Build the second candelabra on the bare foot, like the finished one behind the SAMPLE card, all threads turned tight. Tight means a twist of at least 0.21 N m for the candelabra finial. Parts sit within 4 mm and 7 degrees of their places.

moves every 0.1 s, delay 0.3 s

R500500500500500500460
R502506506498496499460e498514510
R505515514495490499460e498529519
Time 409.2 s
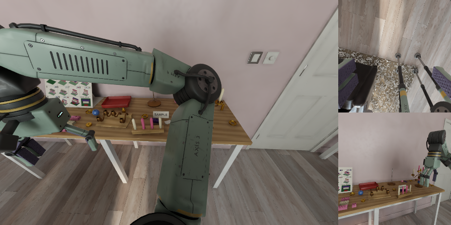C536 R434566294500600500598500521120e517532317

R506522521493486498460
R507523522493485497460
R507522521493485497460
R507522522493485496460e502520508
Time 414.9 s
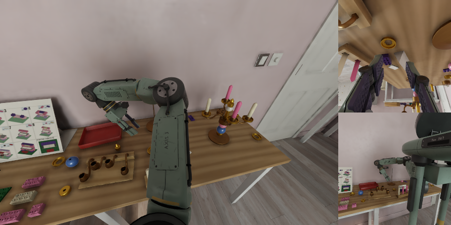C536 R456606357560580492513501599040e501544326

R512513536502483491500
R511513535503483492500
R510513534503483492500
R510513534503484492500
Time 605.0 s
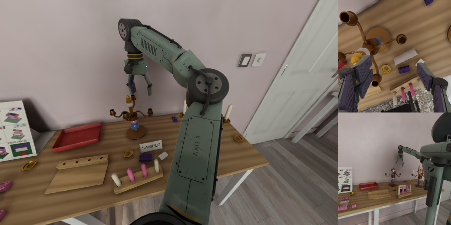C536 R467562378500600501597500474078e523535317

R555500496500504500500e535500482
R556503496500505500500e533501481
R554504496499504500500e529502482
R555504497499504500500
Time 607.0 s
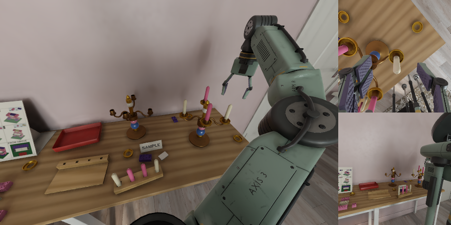C536 R580562369499600500583500444078e561540290

R541532498500505499500
R532542499500505499500
R519549500500504499500
R510553500500504499500e529522475
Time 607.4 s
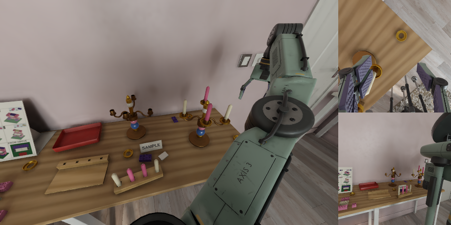C536 R603571367499600500579501438078e559545298

R503555500501504499500e527521474
R500554500501504500500e522523479
R500555500500505500500e517525484
R500554501500505500500
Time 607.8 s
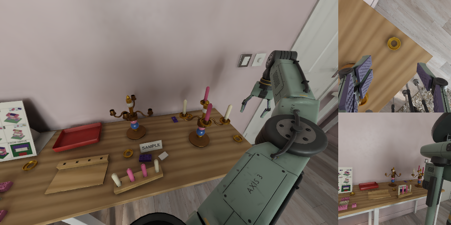C536 R609590367500600499575499434078e567553292

R500553500500504500500
R500549500501504501500
R500540500
R500528500500502500500e503511497
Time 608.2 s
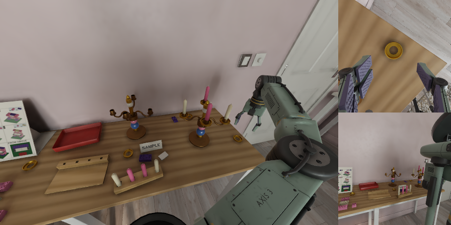C536 R609613367500600499571499429078e574563285

R500514500
hold
hold
hold
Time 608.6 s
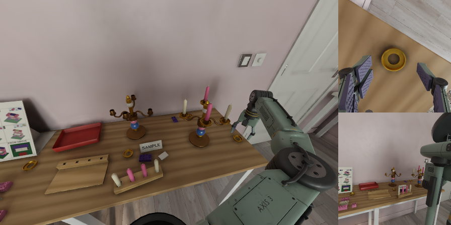C536 R609629367500600499568500426078e577572283

hold
R499511500500500500486
R498521501
R499521501
R499513500
hold
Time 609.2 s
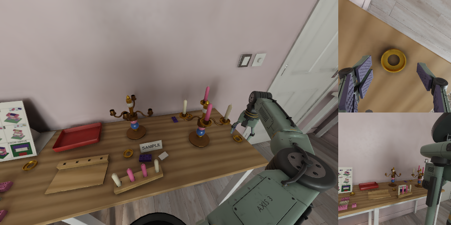C536 R609632367500600499568500426075e577575283

hold
R501500500
R501500500500500500477
hold
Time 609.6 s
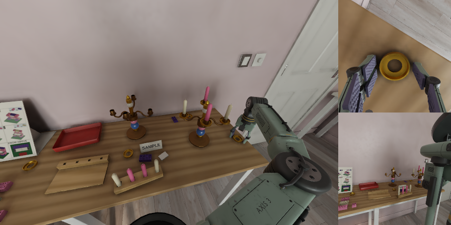C536 R608637367500600500568500426064e578577283

hold
hold
hold
hold
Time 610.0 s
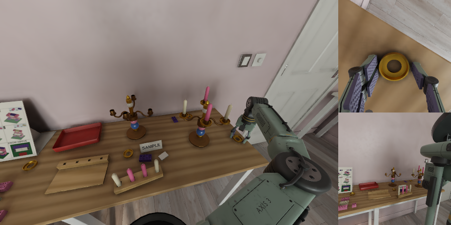C536 R608637367500600500568500426053e578577283

hold
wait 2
Re500505499
Re500511499
R499497499e501511499
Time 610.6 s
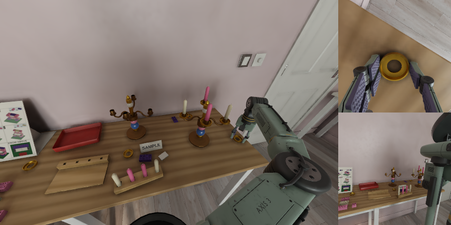C536 R608637367500600500568500426050e578577283

R497487495
R493477487
R485474472500501500500
R479475462500502501500
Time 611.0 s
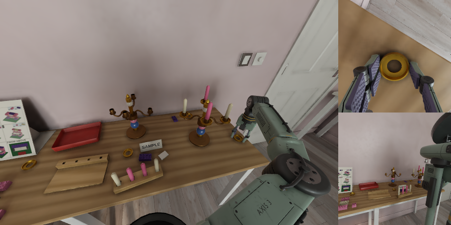C536 R608635367500600500568500426050e578579282

R477476456500503501500e513490451
R476476456500503501500e509487453
R475475455499503501500
R476475455e503487458
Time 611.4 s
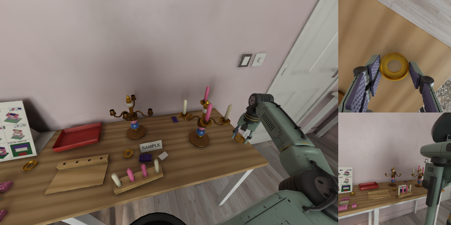C536 R603626357501600500567500425050e583577269

R476475455499502501500e498474455
R475475455499503501500e495473455
R474475455499503501500e495486460
R473474459499503502500e496496466
